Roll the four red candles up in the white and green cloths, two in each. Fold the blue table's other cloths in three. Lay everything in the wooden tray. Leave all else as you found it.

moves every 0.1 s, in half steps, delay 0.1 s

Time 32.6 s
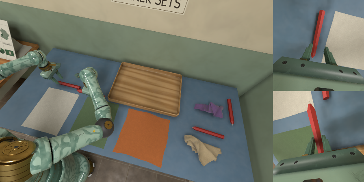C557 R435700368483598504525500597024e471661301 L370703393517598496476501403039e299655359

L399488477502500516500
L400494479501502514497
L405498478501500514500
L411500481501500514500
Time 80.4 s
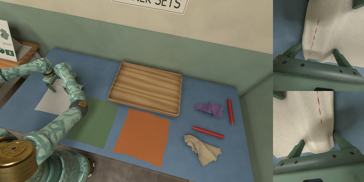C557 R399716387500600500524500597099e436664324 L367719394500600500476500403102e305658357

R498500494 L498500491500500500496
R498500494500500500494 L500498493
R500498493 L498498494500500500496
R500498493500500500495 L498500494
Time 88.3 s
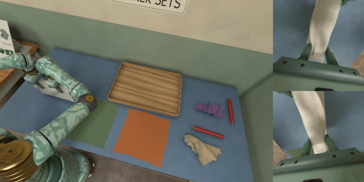C557 R395690369500600500523500597046e449651326 L362692376500600500476500403046e292645363

R490542460 L490540460
R490540460 L490540460
R490540460 L490540460
R490540460 L489540458
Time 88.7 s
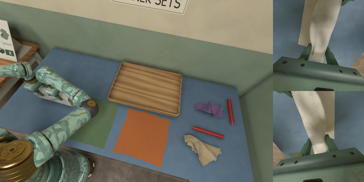C557 R392700359500600500524500597046e451659320 L360702367501600500476500403046e288653359

R489540458e501538474 L489540458
R490540460 L490540460
R490540460 L490540460
R490540463 L490540463e492534479
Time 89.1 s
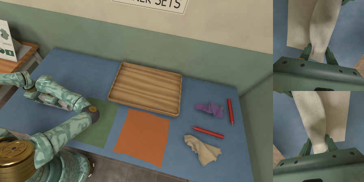C557 R390708351500600500524500597046e451666315 L358711358501600500476500403046e285659356

R493534470 L492532469
R493524478 L493524478
R496512488 L496512488
R499504496 L499504496
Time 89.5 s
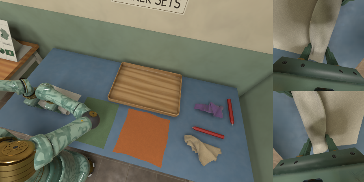C557 R389714346500600499524501597046e451670312 L356716352501600500476500403046e284663353

hold
hold
hold
hold
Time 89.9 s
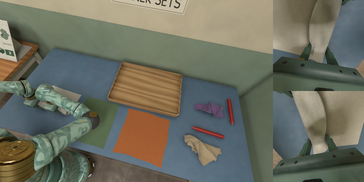C557 R389715345500600500524500597046e451670312 L356717352501600500476500403046e284663353

hold
hold
R500498500500500500500
hold
hold
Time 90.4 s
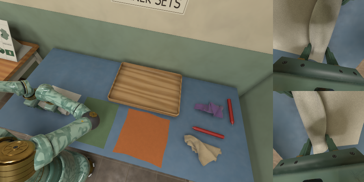C557 R389715345500600499523501597046e451670312 L356717352501600500476500403046e284663353

hold
R500498500500500500500
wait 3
R499500498500500500490 L500500500500502500490
R500500500502502499500
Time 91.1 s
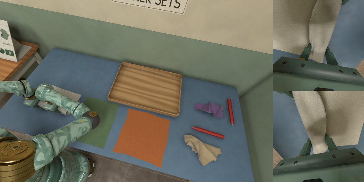C557 R389714345500600499523501597046e451670312 L356717352501600500476500403045e284663353

R500502500503504500504 L500500500498500501505
hold
R500504500500502500515 L501500502500502500515
R500504500500502500500 L501502502
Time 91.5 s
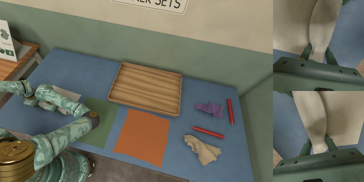C557 R389715345500600500524500597058e451670312 L356717352500600500476500403058e284663353

R499500498 L500500503
hold
hold
hold
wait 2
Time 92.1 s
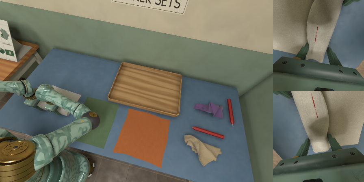C557 R389715345500600500524500597060e451670312 L356717352501600500475500403060e284663353

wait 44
R500482500 L500482500
R498464501500500500495 L500466500500500500495
R500456507 L499458506
R505460516500500500486 L499460516500500500491
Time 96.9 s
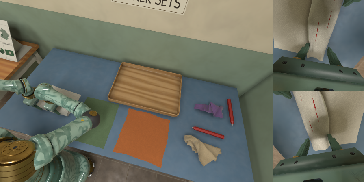C557 R389711345500600500524500597060e452667314 L357714353501600500475500403055e284661355

R513470538 L502468540
R518482559500500500492 L505480564500500500491
R520492567e485496511 L505492571
R520502565500500500491e483504507 L504500569500500500492
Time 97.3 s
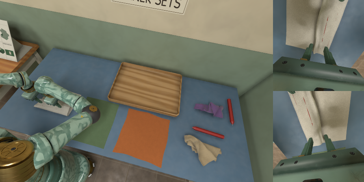C557 R392705355500600500524500597038e451662318 L357707363501600500475500403037e285655358

R522510561e482508506 L504506566
R521516559500500500497 L505514564501500502496
R519522556 L503522562
R517526550502500499500 L503526555502500499500
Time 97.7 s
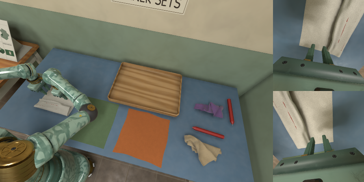C557 R396707369499600499524501597026e447663320 L358709377499600499475499403025e289656358

R512528536 L501526542
R508526524 L502524526
R505516511 L502516513
R501506502
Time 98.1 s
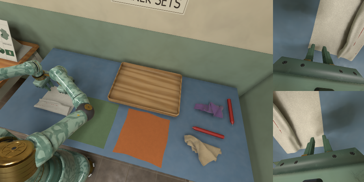C557 R399712376500600500524500597026e443665321 L358715385500600499475499403025e292658357

hold
L499498498
hold
hold
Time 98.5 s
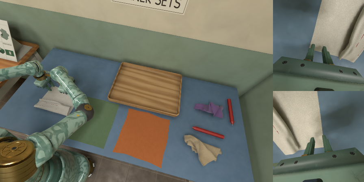C557 R399713376500600500524500597026e443665320 L358715385500600500475500403025e292658357

R501510502496506501500 L505510514498504501500
R502518503491510502500 L508518524496510501500
R502516503494508502500 L507514517496508501500
hold
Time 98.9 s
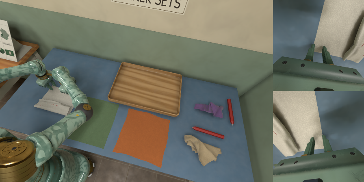C557 R399715377499600496529504596026e442665321 L359718388499600497471497404025e295659357

R499498498 L500498500
hold
hold
hold
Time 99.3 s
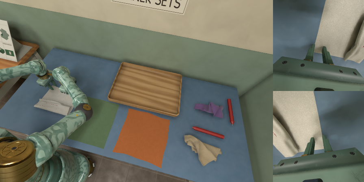C557 R399716377499600496529504596026e442665321 L360718389499600497471497404025e296659357

R499500498
R499502498 L499502498
R502506499 L499506498
R502506499 L500506500
R500504500 L500504500
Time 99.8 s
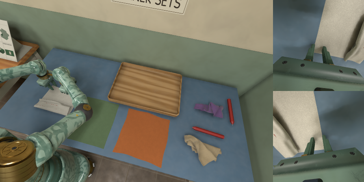C557 R399717377499600496529504596026e441666321 L360719389499600497471497404025e296659357

R499504498 L499504498
R499506498 L499506498
L500506500
hold
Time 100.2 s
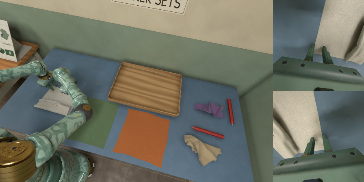C557 R399717377499600497529503596026e441666321 L360720389499600497471497404025e296659357

hold
R499506498498500501495 L500506497498500501496
R499504496 L499506496
R498504494500500500496 L498506494500500500496
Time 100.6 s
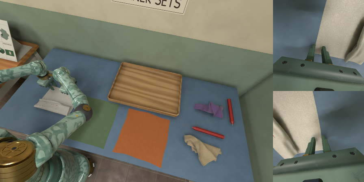C557 R399717377499600497529503596022e441666321 L360720389499600497471497404021e297659357

L498504494
R498506494497500500495 L498504494497500500495
R498506494 L498504494
R498504494500500500496 L498506494498500501496
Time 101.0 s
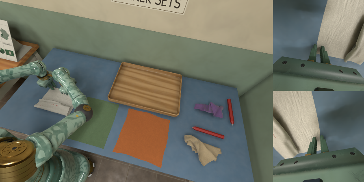C557 R399717376499600497529504596013e442666320 L360720388499600497471497404013e296660357

R500504493500500500500 L498506494
R500504493500500500497 L498504494500500500497
R498506494 L497504492
R498506494 L497506492500500500495
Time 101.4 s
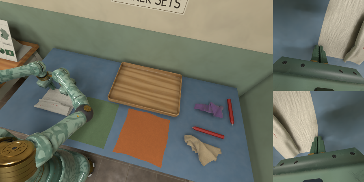C557 R398717375499600497529503596001e442667320 L359720387499600498471498404003e295660357

R498506494
L499504496
R499506496
L498506497
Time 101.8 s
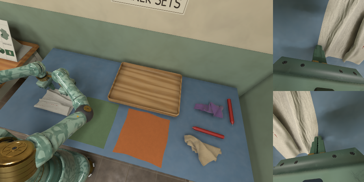C557 R398717375499600497529503596001e442667320 L359720386499600498471498404000e295660356

hold
hold
hold
R500502497499500498506 L499500498498500501510
R500496497500500500511 L499496498500500500512
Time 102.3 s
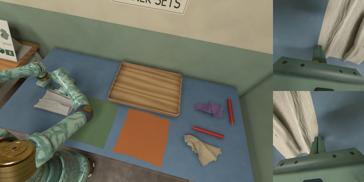C557 R398717375499600497529503596004e442667320 L359720386499600498471497404010e295660356

R502490499502500499500 L500490500
R502486499503500498513 L502484499502500499513
R499486496503500498500 L501484494
R497488492502500499507 L497488490502500499507
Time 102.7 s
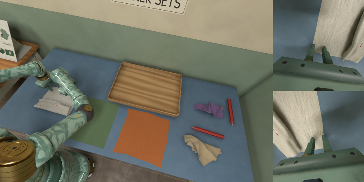C557 R398715374500600499529501596025e444666320 L359717386500600499471499404025e294659357

R498492491 L498492487
R498494491 L499496488
hold
R500498497
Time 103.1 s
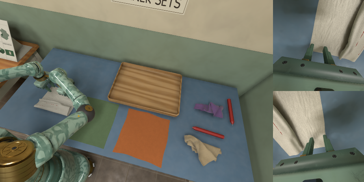C557 R398714373500600499529501596032e445666319 L359716384500600499471499404032e292659357

hold
hold
R500504503501500502497 L501502502500502500497
R501508504501500502496 L502508506501502502496
R501510504 L503510508
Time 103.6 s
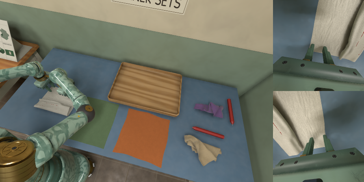C557 R398714373500600499529501596028e445666319 L359716385500600499470499405028e292659357

R501510504503500500500 L503508508
R500506503 L501504504
hold
L500500500
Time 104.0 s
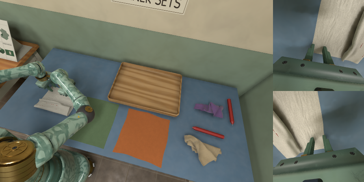C557 R398716374500600501529500596028e444667319 L359718386499600500470499405028e294659357

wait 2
R499502498 L499502498
R499504498 L499504498
R500506500 L500504500
R500506500 L500504500
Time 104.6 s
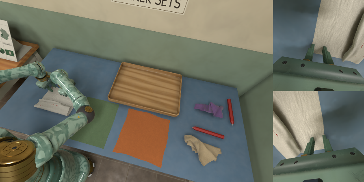C557 R398717374500600500529500596028e444667319 L359719386499600500470499405028e294660356

R500504500 L500506500
R500506497 L499506498
L500506500
L500506500
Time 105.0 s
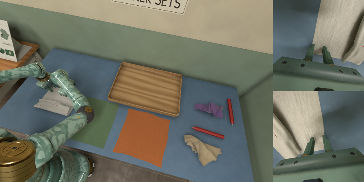C557 R398717374500600501529499596028e444667318 L359720386499600500470499405028e294660356

R500506500
R500506500498500501495 L499506498500500500495
R500506497
R500504497499502498494 L499504498500500500495
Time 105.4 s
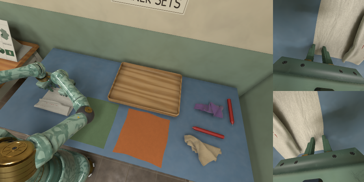C557 R398717374499600501529500596023e444667318 L359720386499600500470499405023e294660356

R499506496 L499506496
R499506496500500500495 L499504496500498500495
R499504496 L498504494
R501504494500500500496 L498506497500500500496
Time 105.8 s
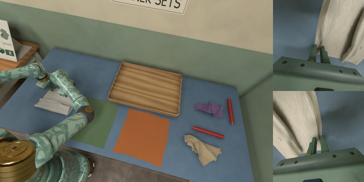C557 R398717374500600501530499595014e444667318 L359720385499600500470500404013e294660356

L498506497
R499506496497500500497 L496506495500500500497
R499504496
R499506496 L498504497500500500495
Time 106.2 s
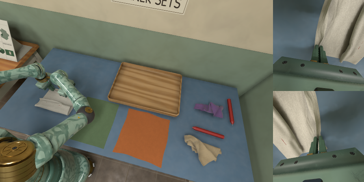C557 R398717373500600500530500595005e444667318 L359720385500600500470500405003e293660356

R499506496500500500495 L498506494
R501504494
hold
R500506497
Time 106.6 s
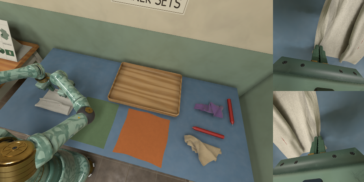C557 R397717372500600501530500595002e444668318 L359720384500600500470500405002e293661356

hold
hold
L499504498
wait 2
R499498498500498500500 L496496495499498498500
R499488498500496500500 L495488489499496498500
R498476497500494500500 L494476485500494500500
R496466495499494498500 L493466480498494501500
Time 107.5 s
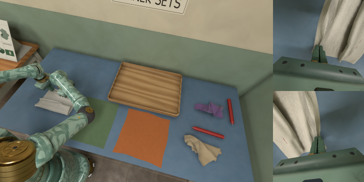C557 R397716372500600500528500596002e445667318 L358719383500600500471500404002e291660356

R497464492499494498500 L492462479498494501500
R497464490 L492464479
R495464484 L493464478500498500500
R495462479 L494464475
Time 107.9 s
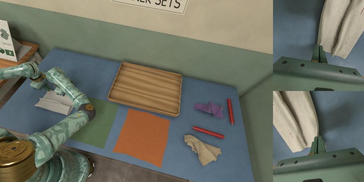C557 R397709371500600500525500597002e446663320 L357711379500600500475500403002e288656358

R494464475 L494466475
R494468472 L494468475
R491472472501500502500 L494474472500500500500
R493476470504500499500 L492478469502500499500
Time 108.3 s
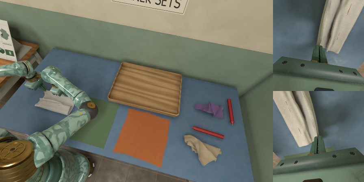C557 R395701365500600500525500597002e451658321 L356703374500600500476500403002e284651359

R492478469506500498500 L491480467504500499500
R491480467506500498500 L492480466506500498500
R491482464506498498500 L491484464506500498500
R491486464506500498500e509498496 L490488463506500498500
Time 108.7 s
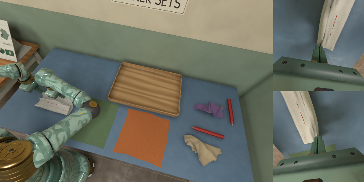C557 R393697358501600505525495597002e454655321 L354699367502600504476505403002e280649359

R493490470504500499500 L492490469504500499500
R495494476504500499500 L493494478503500500500
R498496487 L498498487
hold
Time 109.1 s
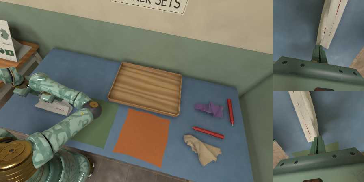C557 R392695352502600509524491597002e455655320 L352697361503600508476508403002e279648359

hold
L500498500
hold
hold
R497500492503500500500 L498500491504500499500
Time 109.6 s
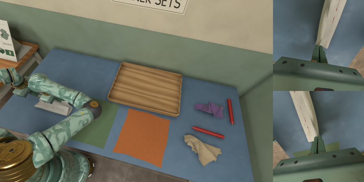C557 R392695352502600508524491597002e455655320 L352697361502600507476508403002e279648360

R495500484506500498500 L497502482507500500500
R493502473510500497500 L494502472510500497500e495512494
R490504470513500498500 L492504466512500496500
R491508467513500498500 L492510466513498498500
